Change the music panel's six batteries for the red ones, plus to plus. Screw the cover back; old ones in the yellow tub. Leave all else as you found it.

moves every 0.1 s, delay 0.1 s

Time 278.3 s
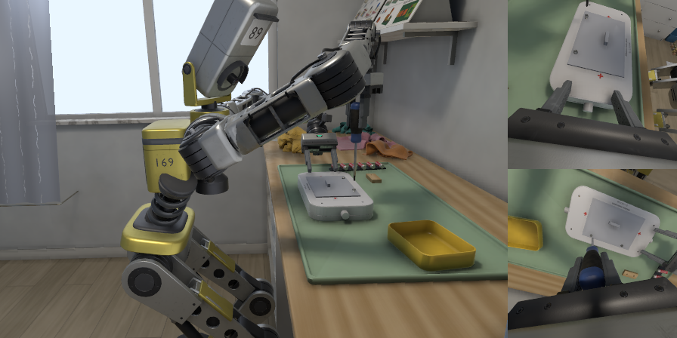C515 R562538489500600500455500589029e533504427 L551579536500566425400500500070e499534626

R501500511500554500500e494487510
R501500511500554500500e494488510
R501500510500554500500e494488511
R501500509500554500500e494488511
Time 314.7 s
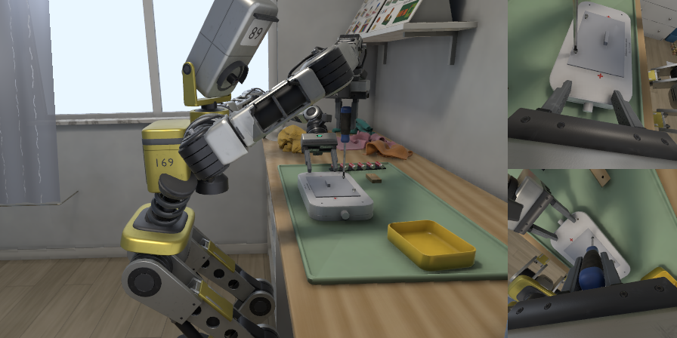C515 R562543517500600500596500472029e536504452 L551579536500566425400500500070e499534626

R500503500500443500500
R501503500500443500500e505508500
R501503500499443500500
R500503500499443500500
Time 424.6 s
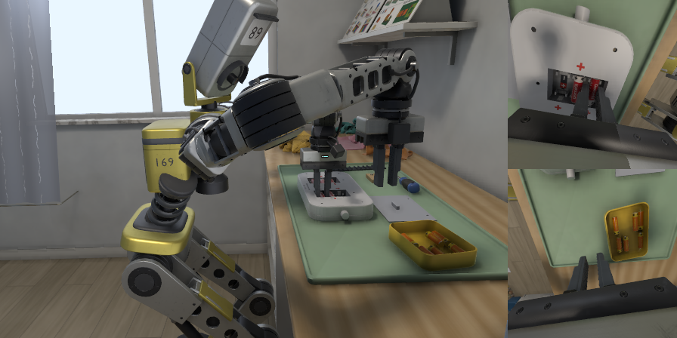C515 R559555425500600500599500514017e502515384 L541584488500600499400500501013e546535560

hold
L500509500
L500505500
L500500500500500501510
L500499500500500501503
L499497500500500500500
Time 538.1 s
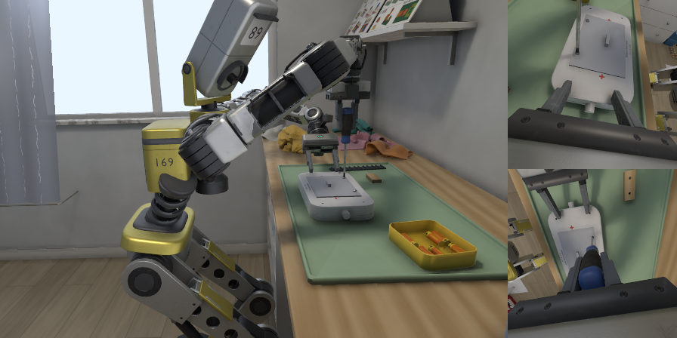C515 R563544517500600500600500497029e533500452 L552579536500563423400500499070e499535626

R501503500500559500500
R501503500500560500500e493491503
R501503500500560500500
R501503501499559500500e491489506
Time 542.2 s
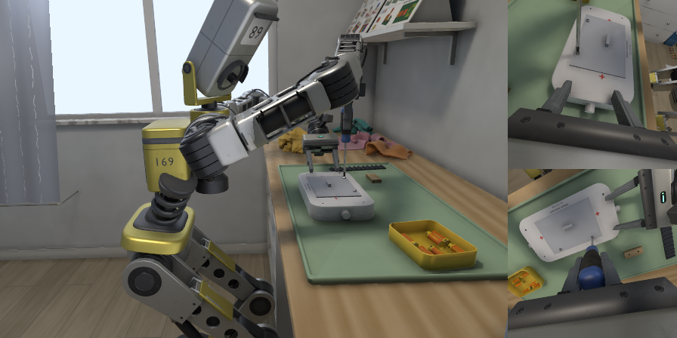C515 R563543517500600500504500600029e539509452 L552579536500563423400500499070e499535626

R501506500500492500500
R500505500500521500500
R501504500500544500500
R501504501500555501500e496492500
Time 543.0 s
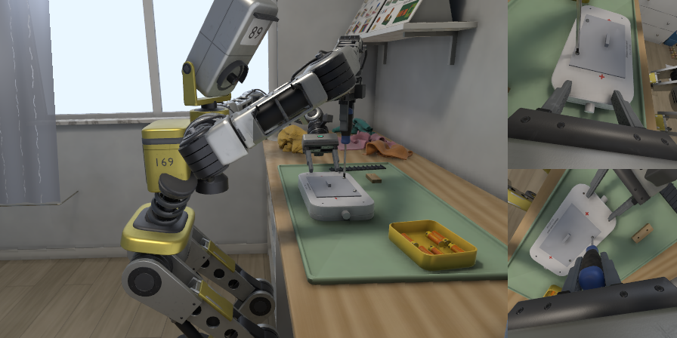C515 R563544517500600500572500570029e536504452 L552579536500563423400500499070e499535626

R501504500500558500500e495492500
R501504500500557500500e495491501
R501504501500557501500e494491502
R501504501500557501500e494491503
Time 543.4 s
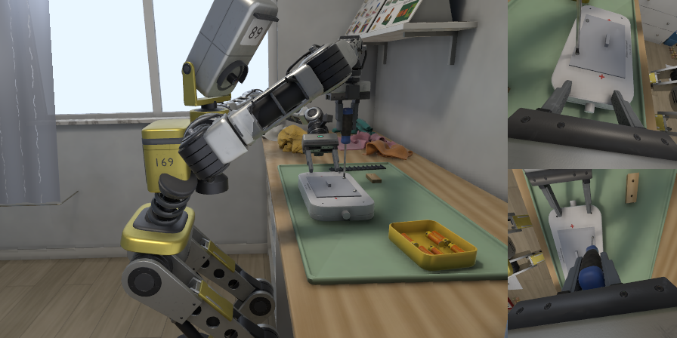C515 R563544517500600500600500493029e533500452 L552579536500563423400500499070e499535626

R501504501499557500500e496494502
R501504501499557500500e496495502
R501504500500557500500e494493502
R501504500500558500500e492491502
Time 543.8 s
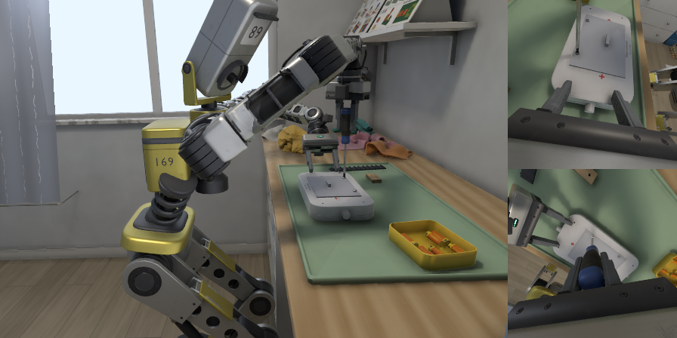C515 R563544517500600500569500428029e532497453 L552579536500563423400500499070e499535626

R501504500500558500500e492490504
R501503500500557500500e491489504
R501503500500553500500
R501503500500534500500
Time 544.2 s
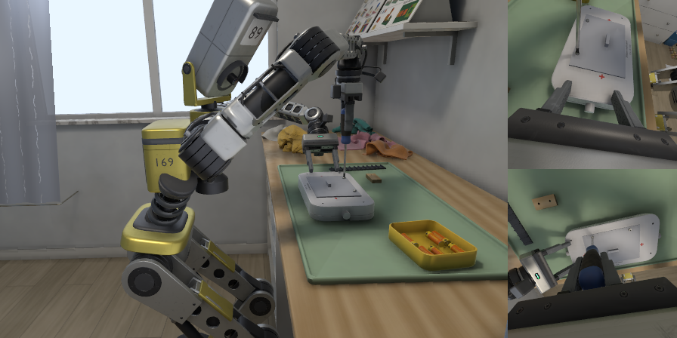C515 R563544517500600500492500400029e528493454 L552579536500563423400500499070e499535626

hold
R501503501500503500500
hold
hold
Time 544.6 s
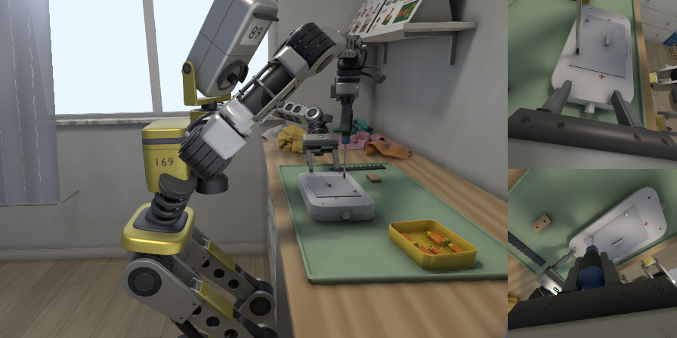C515 R563544517500600500463500407029e527492454 L552579536500563423400500499070e499535626

R501503500500503500500
R501503500500505500500
R501503500500505500500
R501503501500505500500
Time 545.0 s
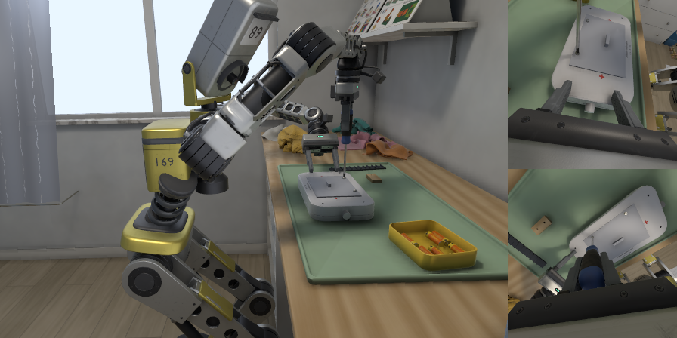C515 R563544517500600500460500408029e527492454 L552579536500563423400500499070e499535626

R501503501500506500500
R501503501500506500500
R501503500500504500500e498498502
R501503500500503500500e498498502
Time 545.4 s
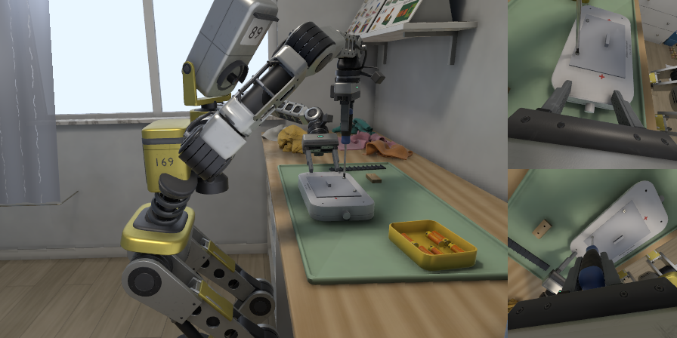C515 R563544517500600500453500412029e526491455 L552579536500563423400500499070e499535626

Re499499501
R501503500500502500500
R501503500500503500500
R501503501500503501500
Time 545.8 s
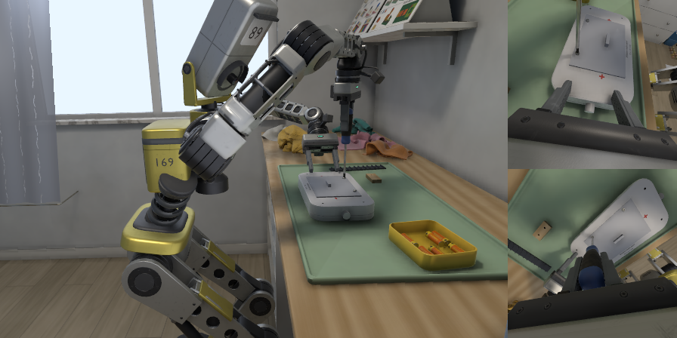C515 R563544517500600500451500413029e526491455 L552579536500563423400500499070e499535626

R501503501500504501500
R501503500500505500500e503503498
R501503500500505500500e505504497
R501503500500505500500e504504498
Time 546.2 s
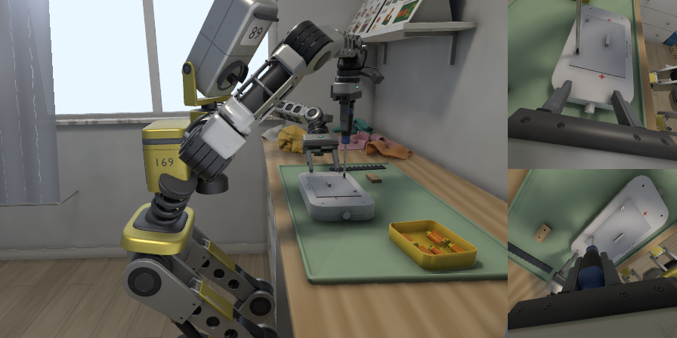C515 R563544517500600500446500416029e526491455 L552579536500563423400500499070e499535626

R501503500500505500500e502502499
hold
R501503500500502501500
R501503501500502500500
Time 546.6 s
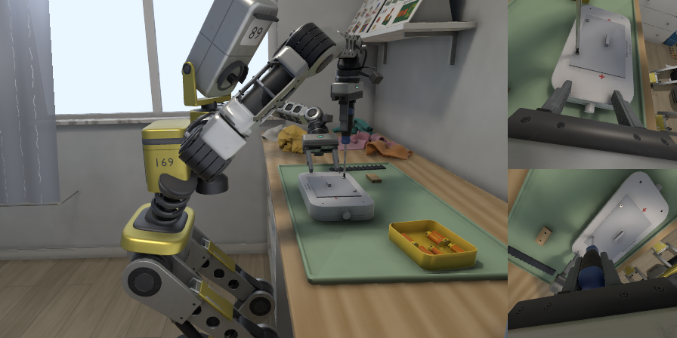C515 R563544517500600500442500419029e527492454 L552579536500563423400500499070e499535626

R501503501500503500500
hold
R501503500500502500500
R501503500500502500500
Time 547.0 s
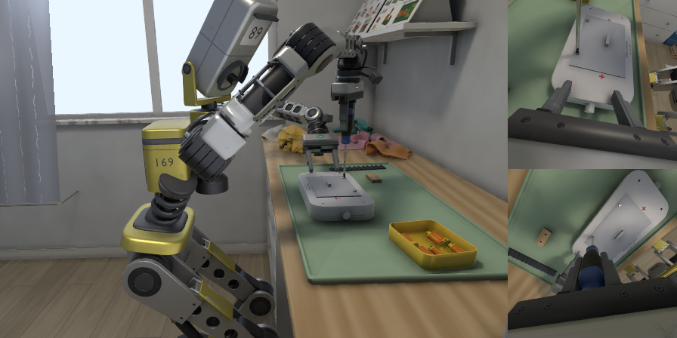C515 R563544517500600500440500420029e527492455 L552579536500563423400500499070e499535626

R501503500500502500500
R501503500500503500500
hold
R501503501500503500500
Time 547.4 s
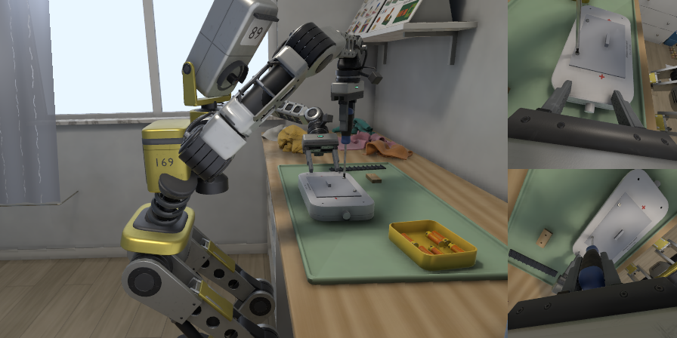C515 R563544517500600500438500422029e527492455 L552579536500563423400500499070e499535626

R501503501500504500500
R501503500500505500500
R501503500500505500500
R501503500500506500500
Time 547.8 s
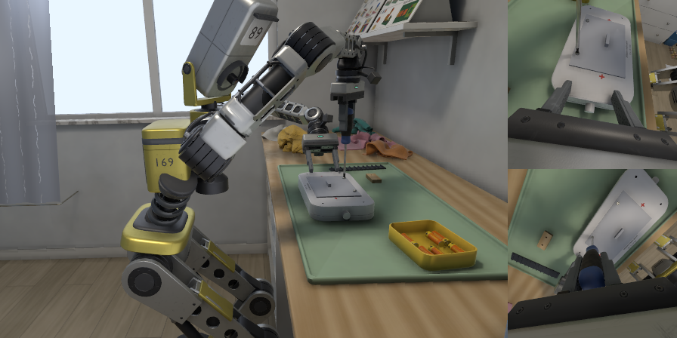C515 R563544517500600500434500425029e526491455 L552579536500563423400500499070e499535626

R501503501500506500500
R501503501500506500500
hold
R501503500500503501500
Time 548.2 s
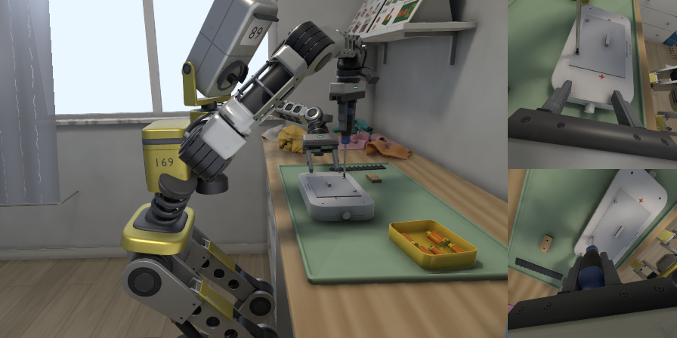C515 R563544517500600500429500430029e526491455 L552579536500563423400500499070e499535626

R501503500500503501500
hold
R501503500500502500500
R501503500500503500500
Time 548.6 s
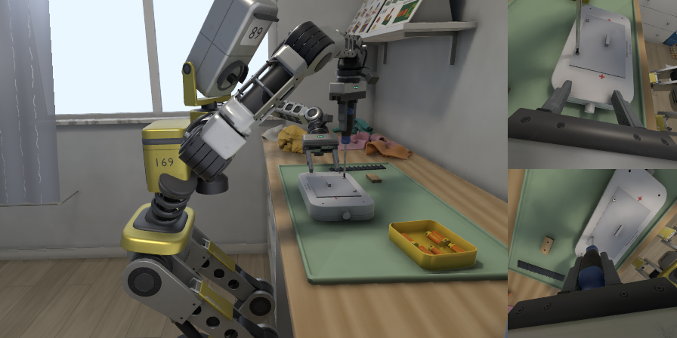C515 R563544517500600500427500432029e526491455 L552579536500563423400500499070e499535626

R501503501500504500500
R501503501500505500500
R501503501500504500500
R501503500500503500500
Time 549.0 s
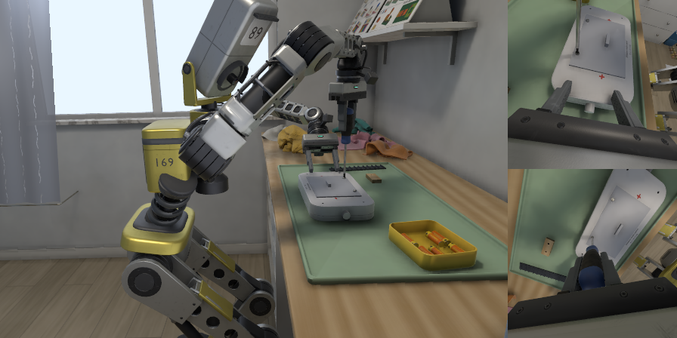C515 R563544517500600500424500435029e526491455 L552579536500563423400500499070e499535626

R501503500500503500500
R501503500500503500500
hold
R501503501500503500500
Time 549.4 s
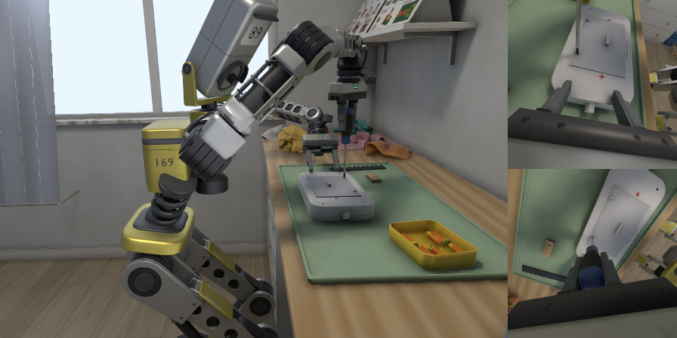C515 R563544517500600500422500438029e526491455 L552579536500563423400500499070e499535626

R501503501500504500500e504503499
R501503500500505500500e505504498
R501503500500506500500
R501503500500506500500
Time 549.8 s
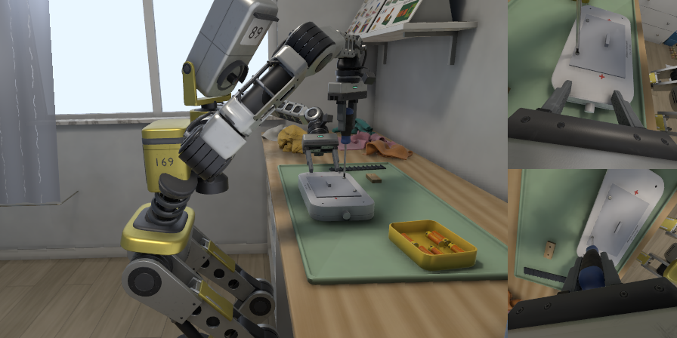C515 R563544517500600500419500441029e527492455 L552579536500563423400500499070e499535626

R501503500500505500500
R501503500500504500500
R501503500500503501500
R501503500500503501500
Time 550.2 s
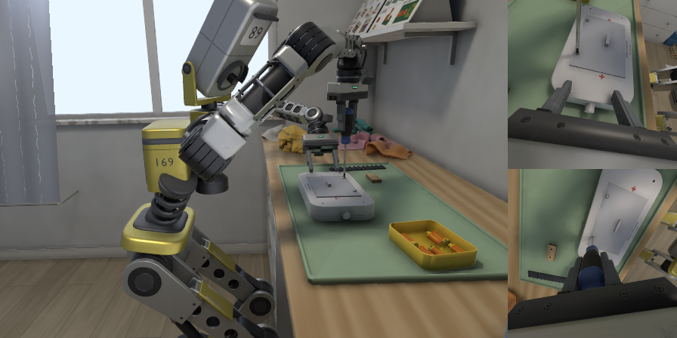C515 R563544517500600500415500447029e526491455 L552579536500563423400500499070e499535626

R501503501500503500500
R501503501500503500500
R501503500500503500500
R501503500500503500500
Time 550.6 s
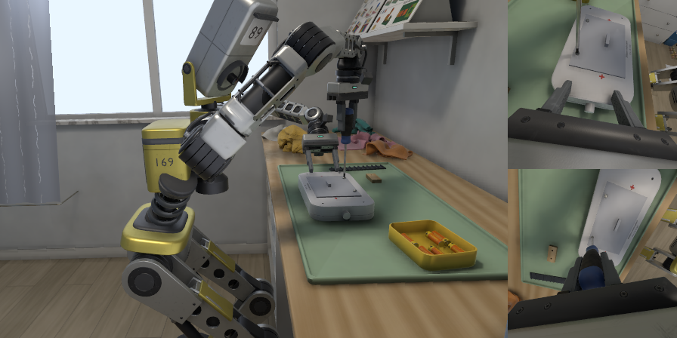C515 R563544517500600500414500449029e526491455 L552579536500563423400500499070e499535626

R501503500500503500500
R501500500500500500500 L501501500500500500500
hold
hold
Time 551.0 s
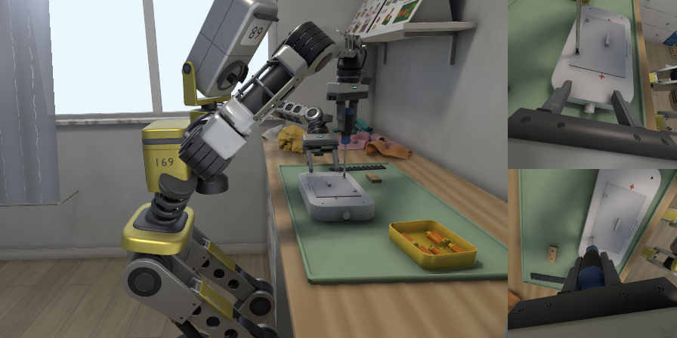C515 R563544517500600500414500449029e526491455 L552579536500563422400500499070e499535627

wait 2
R501502500 L500502500
R501503500 L500504500
L500506501
L500508501
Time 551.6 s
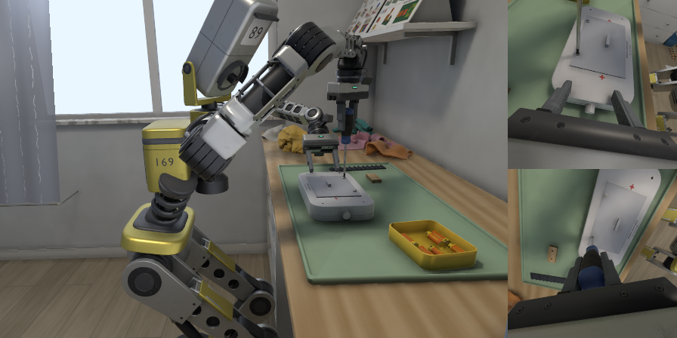C515 R563544517500600500414500450029e526491455 L552579535501563422400500499070e499535626

R501503501
hold
hold
R501503500500502500500
R501503500500504500500
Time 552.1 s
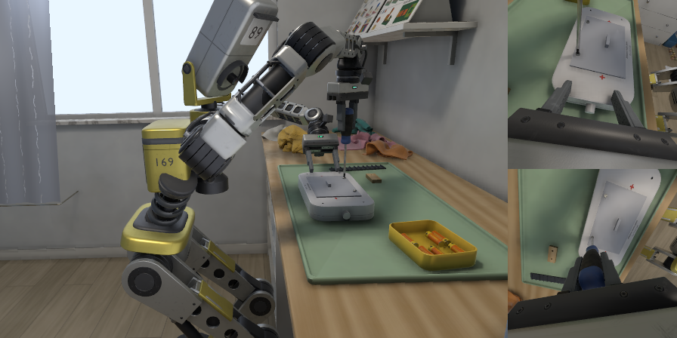C515 R563544517500600500414500450029e526491455 L552579535501562422400500499070e499535627

R501503500500506500500
R501500500500500500500 L501501500500500500500
R501500501500498500500
hold
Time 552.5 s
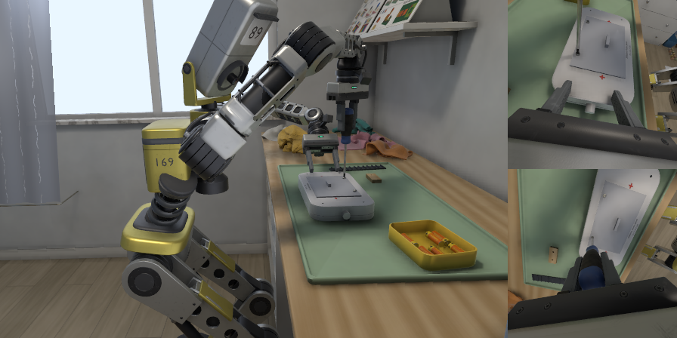C515 R563544517500600500413500451029e527492455 L552579536500562421400500499070e499535627

hold
hold
R500495500
R500490500 L500498501500500500480
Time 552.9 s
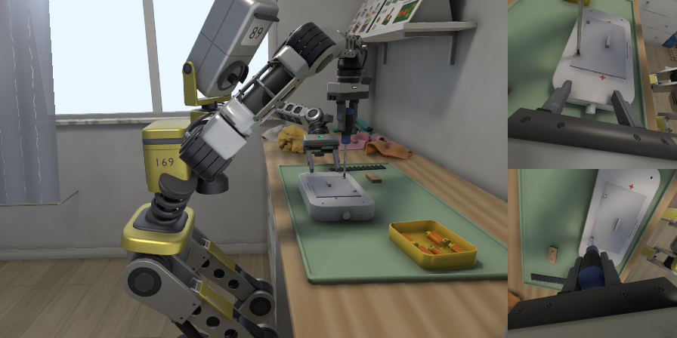C515 R563544517500600500413500451029e526492455 L552579535501562422400500499070e499535627

R500487500 L500487504
R501489499500498500500 L502473503
R504493496500489500500 L506464485501500499500
R508498493500478500500 L510462466502501495500e526478484
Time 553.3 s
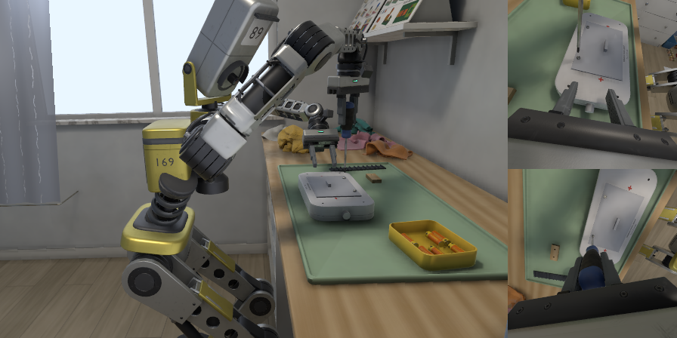C515 R563540517500600500414500450029e526491455 L553574536501562422400500499050e498534627

R512500489500465500500 L512472464505504481500e521475485
R513499488500455500500e509510493 L511483473508506466500e510478489
R513499489500449500500e509511493 L510489481511508460500e504480492
R512500489500446500500e509511494 L510491484514508459500e503478491
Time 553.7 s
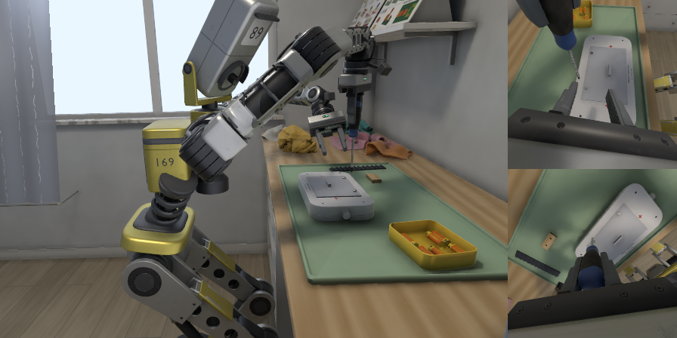C515 R568539513500600500447500415029e529494453 L558561523514567427404527505050e506525621

R512500489500445500500e509511494 L509491486516508459500e504475488
R511499489500445500500e508511495 L509491487518508460500
R511499489500445500500e507510496 L509491488520508462500
R512500489500445499500e507509496 L509491488521507462500
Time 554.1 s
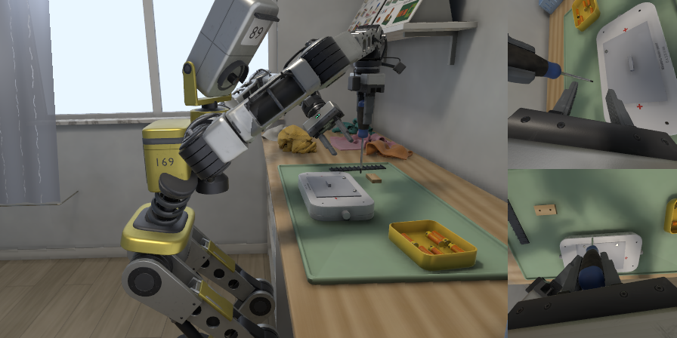C515 R573538508500600501526501403029e533499450 L562557517546565440437572529050e508514616

R513499489500447499500e506509497 L509489489523506462500
R513499489500451500500e505509498 L509488488524505463500
R511499490500462500500e504506499 L508487488526504465500
R509500492500474499500 L508487487527503466500
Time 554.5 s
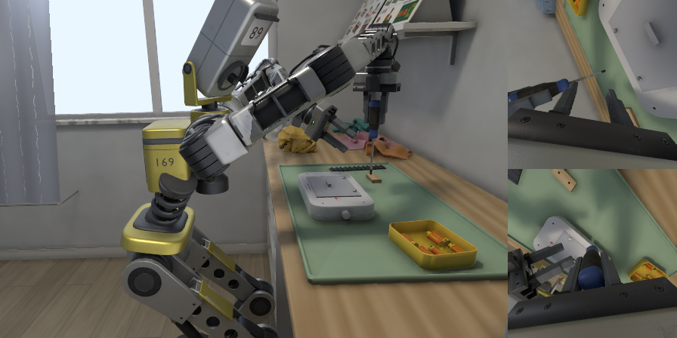C515 R579538504500600501587501450029e536503449 L566553512574551456484577562050e516505605

R505500495500486499500 L508487487528501466500
L509487487529499467500
L512486486531497468500
R499500501500500500500 L516487486530495470500
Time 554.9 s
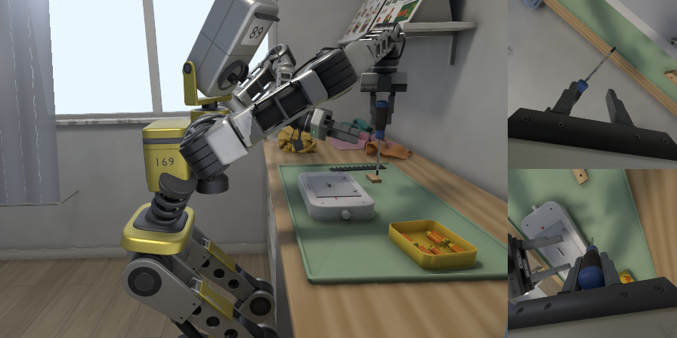C515 R581538501500600500596500473029e537504448 L570547506594522473518536592050e524492576

L521491488523495477500
L525495491514496486500
L523498495507498494500
L518500497
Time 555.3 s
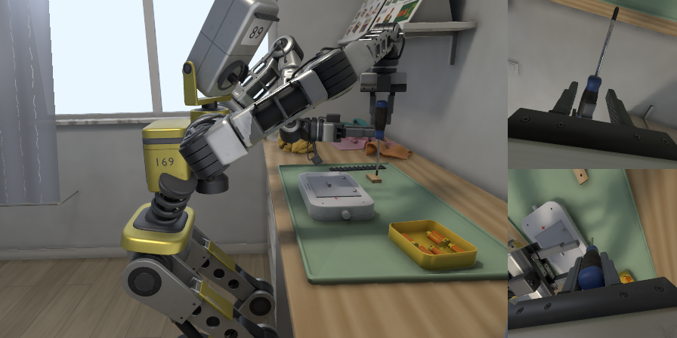C515 R581538501500600500596500473029e536504448 L578543501598501483517502598050e526491562

R500499500 L510500498
L503500500499500500460
L500500500500500500460
R500500500 L500500500500500500461
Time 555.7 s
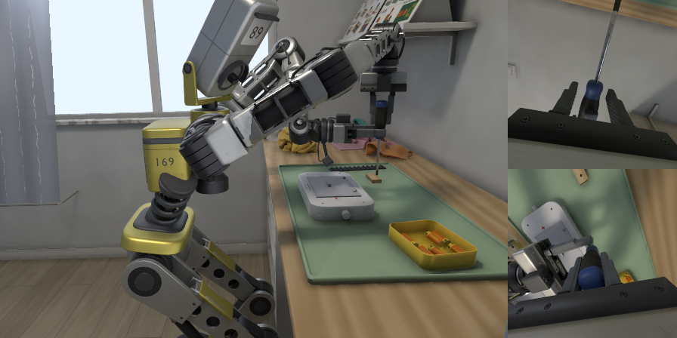C515 R581538501500600501596500473029e536504448 L583543501599500483517500599039e527492561

hold
hold
hold
R500500500500500500523
hold
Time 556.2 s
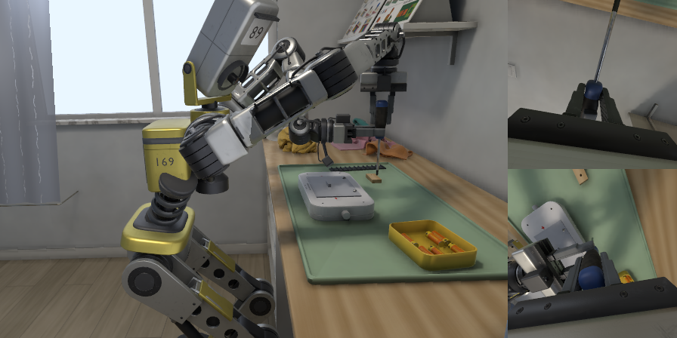C515 R581538501500600500596500473029e536504448 L583543501599500483517500599027e527492561

hold
hold
R498501493
R493501480
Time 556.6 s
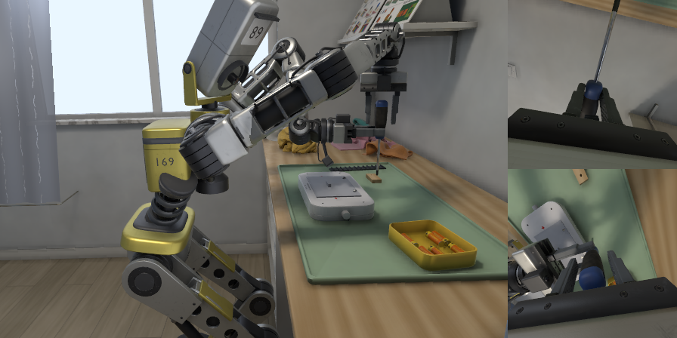C515 R581538501500600500596500473052e536504448 L583543501599500483517500599027e527492561

R489501464500500500518 L503501504497500502500e499499504
R485503452 L509503510492500504500
R482509445e485503442 L514505515483499509500
R482514442e480507441 L516507517472498516500
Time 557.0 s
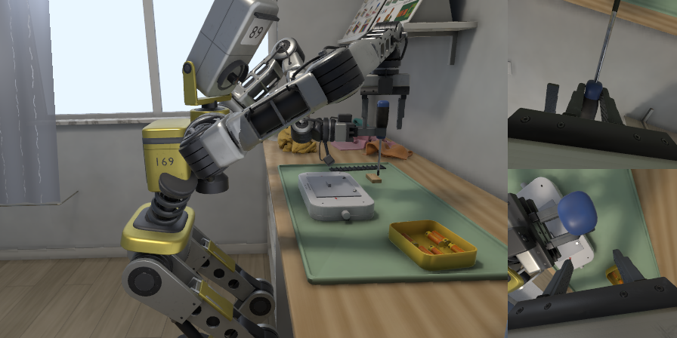C515 R576539484501600501596499473070e535504432 L586544504598503483517509598027e527492564

R481516441e478512444 L514508515464497519500
R481516441e475515448 L513508514462494520500
R482517441e472517452 L512509512462492521500
R482517442e469519456 L510509511462491521500
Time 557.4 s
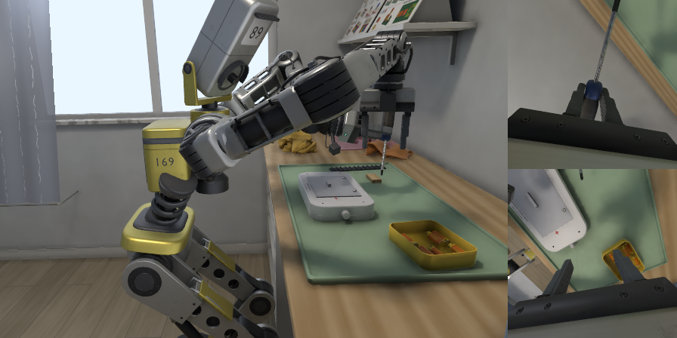C515 R569546458501600501596499473070e526509407 L592548510596521483500561579027e529501581

R481517443e466520460 L509509510463489520500
R482516443 L509509509464487520500
R484514450 L509508508465485520500
R488511462 L508509508465483520500e502516510
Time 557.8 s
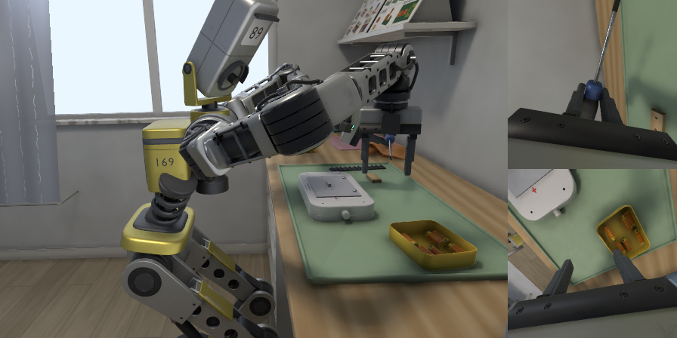C515 R562554433501600501596500473070e512518388 L596552515591539483467589531027e530511591

R493506477 L508509508466481520500e502513507
R497502491 L508509508467479520500
L507510508468478520500
R500500500 L506510508469476520500
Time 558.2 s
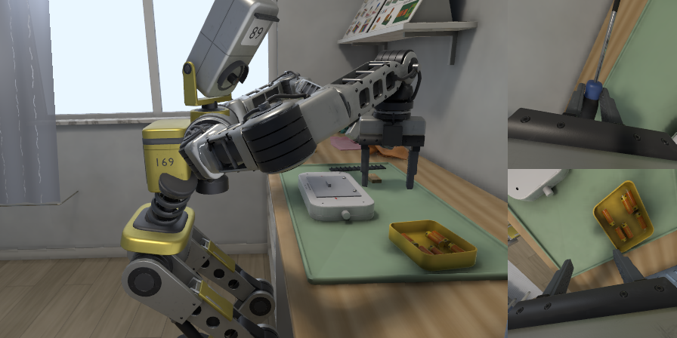C515 R560556425500600501596500473070e505523382 L599556518582556485442577472027e531518595

L506509507471475519500
L507509506472473519500e505509496
L507510506473471519500e505507495
L506510506474470518500e505508495
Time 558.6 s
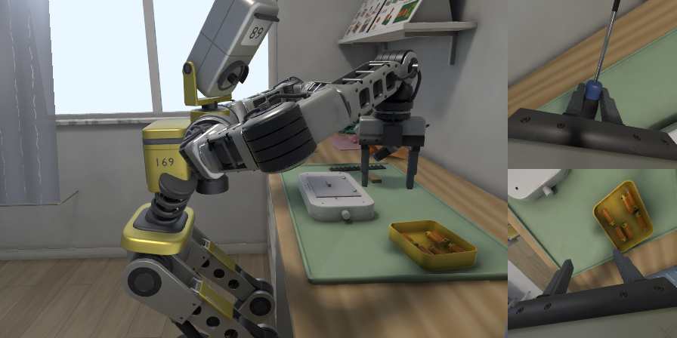C515 R559556425500600500596500473070e505523382 L602560521569571486448536422027e533523595

L505510506476469518500e505508494
L506510506477468518500e506508492
L506511505479466518500e506507491
L506511505481465518500e506505489
